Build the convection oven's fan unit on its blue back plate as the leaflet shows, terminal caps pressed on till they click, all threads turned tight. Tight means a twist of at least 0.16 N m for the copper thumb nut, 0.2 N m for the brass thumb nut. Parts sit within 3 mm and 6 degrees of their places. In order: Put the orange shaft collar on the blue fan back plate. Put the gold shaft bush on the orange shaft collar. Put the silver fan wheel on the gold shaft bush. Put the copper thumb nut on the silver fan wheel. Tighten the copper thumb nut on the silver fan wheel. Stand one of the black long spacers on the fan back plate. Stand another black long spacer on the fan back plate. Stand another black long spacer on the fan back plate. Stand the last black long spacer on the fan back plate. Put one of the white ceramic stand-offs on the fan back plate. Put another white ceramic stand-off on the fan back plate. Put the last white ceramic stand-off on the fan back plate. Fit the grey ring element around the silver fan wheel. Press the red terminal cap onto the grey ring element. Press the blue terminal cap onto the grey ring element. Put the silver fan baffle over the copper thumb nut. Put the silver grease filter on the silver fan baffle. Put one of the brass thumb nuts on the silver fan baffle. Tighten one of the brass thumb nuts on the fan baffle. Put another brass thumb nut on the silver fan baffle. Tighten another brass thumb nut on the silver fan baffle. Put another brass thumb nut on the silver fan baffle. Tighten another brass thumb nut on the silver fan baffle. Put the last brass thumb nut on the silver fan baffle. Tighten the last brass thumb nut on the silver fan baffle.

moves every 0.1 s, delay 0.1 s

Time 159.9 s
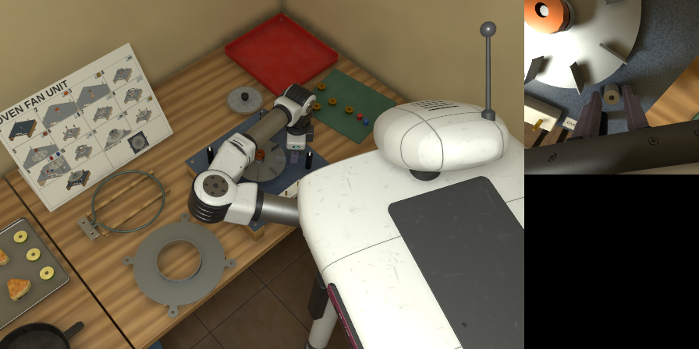C555 R524805481500600500507500600028e474737405

R500462500
R500467500
R500476500
R500486500e501498500
R500494500
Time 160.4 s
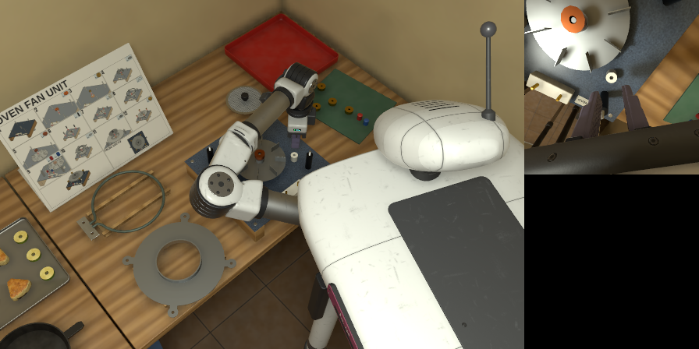C555 R523788481500600500507500600028e477729403

hold
hold
B500500501
B499500508
R500500500 B497499523
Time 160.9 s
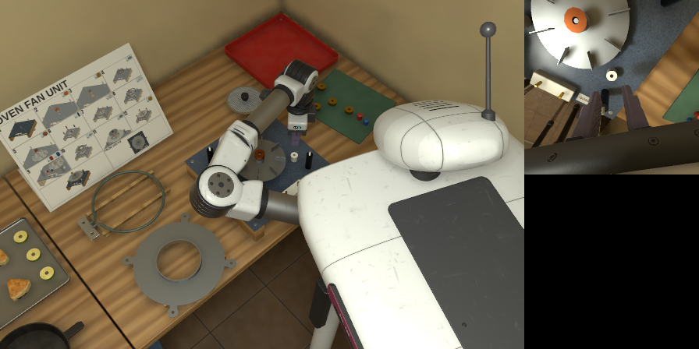C555 R523787480500600500507500600028e477729403

B494498540
B492498554
B491498563
B491497569
B491496570
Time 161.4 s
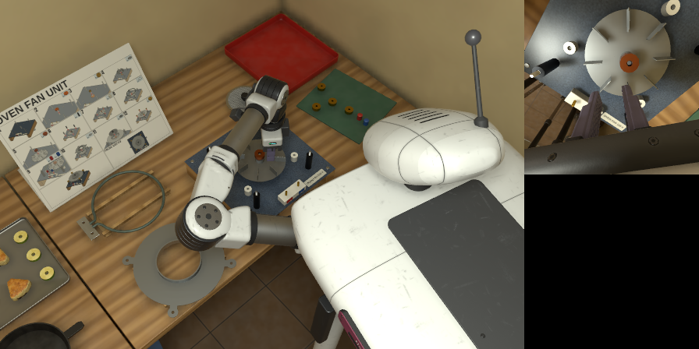C555 R506786468500600500492500600028e471729385

B491497566
B492498558
B494498545
B496499530
B499499513
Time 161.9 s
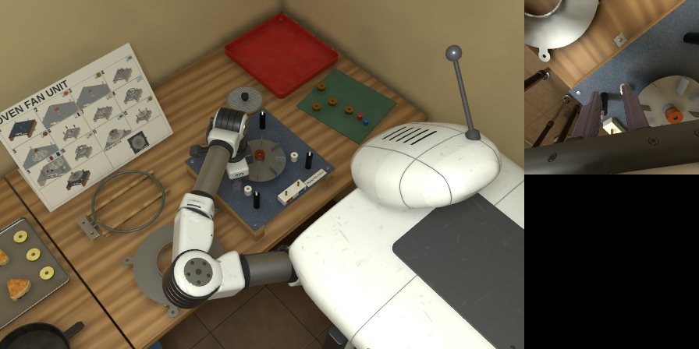C555 R483786444500600500470500595028e468729356

hold
hold
hold
hold
hold
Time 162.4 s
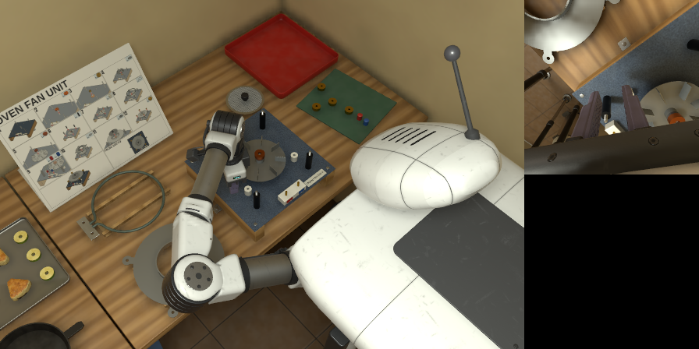C555 R482786443500600500469500595028e468729354

hold
R492500499500500500530
R483501498
R469503497500502500500
R457506497500506500500
R448508496500512500500
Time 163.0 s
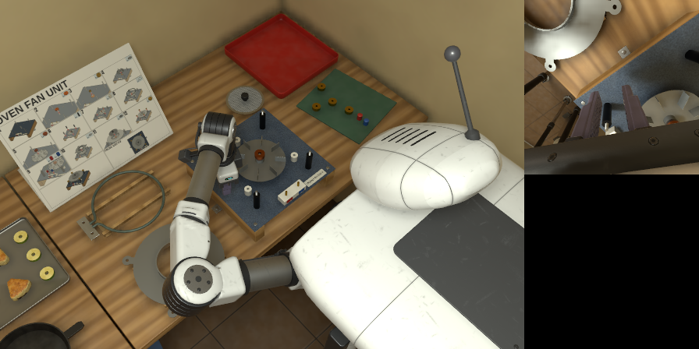C555 R475787443500600500470500595034e468731352

R445510495500517500500
R444510495500521501500
R443510495500523501500
R443510495500525501500
R444511495500525501500
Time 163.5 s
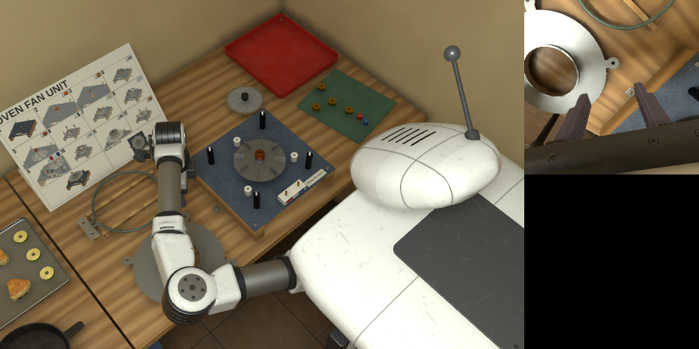C555 R448791440501600500499500600058e466739352

R444512496500525501500
R444513496500525501500
R444513496500525501500
R444514496500525500500
R445515496500525501500
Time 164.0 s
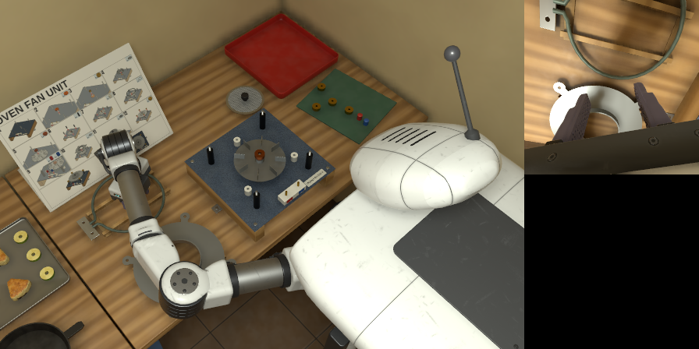C555 R419798438501600500542500591058e462746358

R445516496500524501500
R446519497500520501500
R450522497500516501500
R463526498500510501500
R477526499500505501500
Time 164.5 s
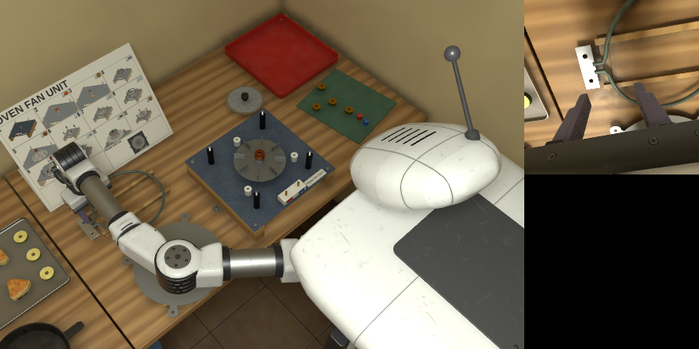C555 R392807436501600500572500569058e458753374

R490522500
R497516500
R500508501
hold
R500500501
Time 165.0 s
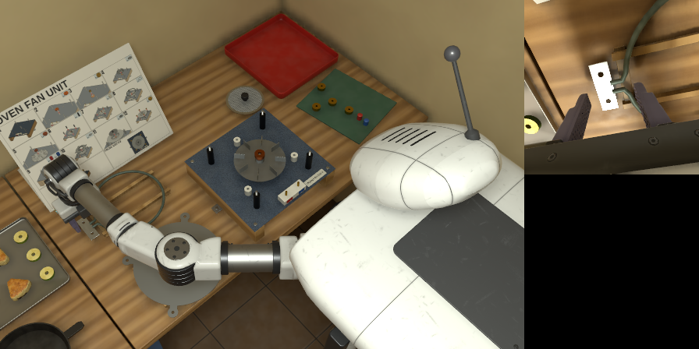C555 R386816435500600500575500566058e457758380

hold
R500501500
R500507500
R500513500
R500515500
R500512500
